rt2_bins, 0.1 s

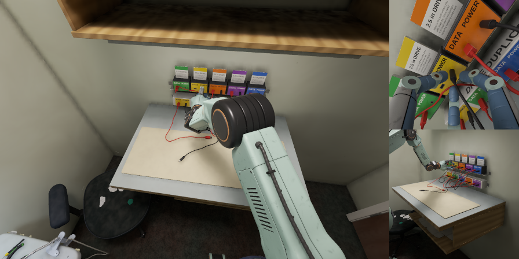R 746 278 1021, 99 -2 -14, -14 -1 -99, 22, tips 0 -20 147, 16 9 146, -16 9 146. Base. Head 8 50. Camera 46 221 1555, 64 9 -77, 14 -99 0

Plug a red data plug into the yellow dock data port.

0 125 128 128 128 128 128 205 128 128 128 127 127 128 128 128 128 128 128 128 128 128
